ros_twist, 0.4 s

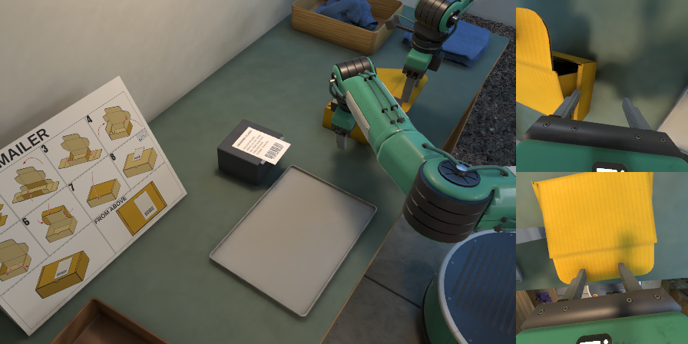R 544 65 129, 2 0 -100, 7 -100 0, 61. L 621 216 65, 3 -31 -95, -6 95 -31, 81. Base. Camera 335 1044 838, 37 -56 -74, -82 -57 1

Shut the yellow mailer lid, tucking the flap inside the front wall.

right_twist: {linear: {x: -0.052, y: -0.004, z: -0.118}, angular: {x: 0.03, y: -0.27, z: -0.01}}
right_gripper: {position: 0.061}
left_twist: {linear: {x: 0.000, y: 0.000, z: 0.000}, angular: {x: 0.00, y: 0.00, z: 0.00}}
left_gripper: {position: 0.080}
cmd_vel: {linear: {x: 0.000, y: 0.000}, angular: {z: 0.000}}
